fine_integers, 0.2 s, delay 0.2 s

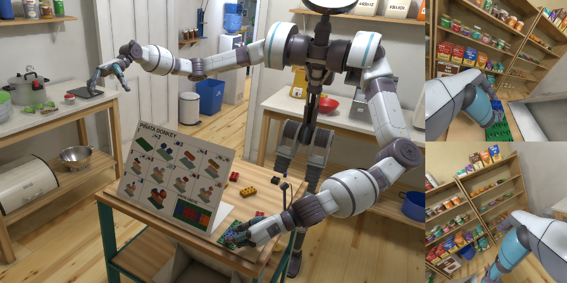R 680 -692 1201, 52 62 -59, 77 -64 0, 119, tips 21 -14 152, 30 130 154, 6 130 155. L 858 14 901, -1 -82 -57, -100 1 0, 12, tips 22 -37 152, 24 -83 154, 8 -56 78. Base. Camera 1573 311 1628, -78 -43 -45, -51 86 6
68025,-69214,120118,-22686,-10577,-11585,11900,2133,-1360,15191,2992,12961,15360,577,13028,15451,85792,1370,90147,16331,-16499,8512,1236,2236,-3658,15248,2358,-8258,15412,841,-5610,7833,0,0,0

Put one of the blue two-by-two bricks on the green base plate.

68001,-69205,120145,-22686,-10579,-11587,11900,2125,-1353,15192,2996,12954,15362,572,13023,15453,85837,1371,89157,16289,-16634,8701,0,2453,-5356,14746,2599,-6490,14932,844,-5612,7826,-5,9,-1
